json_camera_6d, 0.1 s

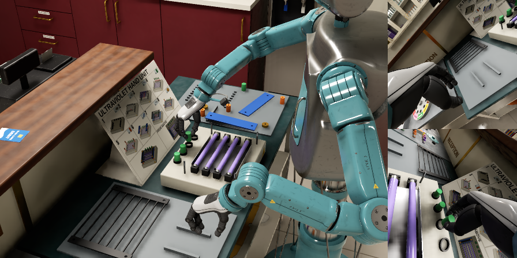R -18 17 1689, 2 83 56, -93 23 -30, 13, tips 15 34 124, 24 61 125, 6 62 125. L 37 251 1177, 2 83 56, 94 18 -29, 30, tips 15 -24 124, 23 -69 125, 7 -70 125. Base. Camera 1070, -2 -83 -56
{"right": {"position": [-0.018, 0.017, 1.689], "rotation": [0.377, 0.512, -0.772, -0.926, 0.228, -0.301], "gripper": 0.013, "thumb": [0.015, 0.034, 0.124], "index": [0.024, 0.061, 0.125], "middle": [0.006, 0.062, 0.125]}, "left": {"position": [0.037, 0.251, 1.177], "rotation": [0.343, -0.533, 0.773, 0.939, 0.176, -0.295], "gripper": 0.030, "thumb": [0.015, -0.024, 0.124], "index": [0.023, -0.069, 0.125], "middle": [0.007, -0.070, 0.125]}, "base": [0.000, 0.000, 0.000]}

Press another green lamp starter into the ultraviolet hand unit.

{"right": {"position": [-0.017, 0.029, 1.696], "rotation": [0.377, 0.513, -0.772, -0.926, 0.229, -0.300], "gripper": 0.000, "thumb": [0.017, 0.060, 0.113], "index": [0.021, 0.047, 0.119], "middle": [0.006, 0.049, 0.119]}, "left": {"position": [0.037, 0.251, 1.177], "rotation": [0.343, -0.533, 0.773, 0.939, 0.176, -0.295], "gripper": 0.030, "thumb": [0.015, -0.025, 0.124], "index": [0.023, -0.069, 0.125], "middle": [0.007, -0.070, 0.125]}, "base": [0.000, 0.000, 0.000]}
